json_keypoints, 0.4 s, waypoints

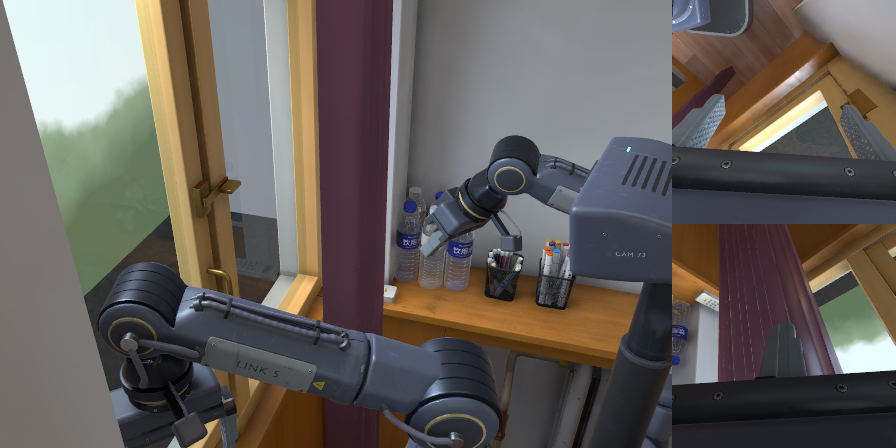R 400 -38 1311, 47 26 -85, -26 96 15, 0. L 172 461 1312, 0 0 -100, 0 100 0, 110. Camera -311 512 1904, 76 -39 -52, -46 -89 0
{"right": {"points": [343.9, -68.4, 1413.0, 402.6, -47.2, 1310.0, 397.5, -28.1, 1313.0]}, "left": {"points": [172.2, 461.1, 1431.8, 172.0, 526.0, 1311.8, 172.0, 396.0, 1311.8]}}

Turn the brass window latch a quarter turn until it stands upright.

{"right": {"points": [325.9, 35.2, 1455.7, 412.9, 81.6, 1386.6, 403.6, 99.2, 1389.6]}, "left": {"points": [172.2, 461.0, 1431.8, 172.1, 526.0, 1311.8, 172.1, 396.0, 1311.8]}}
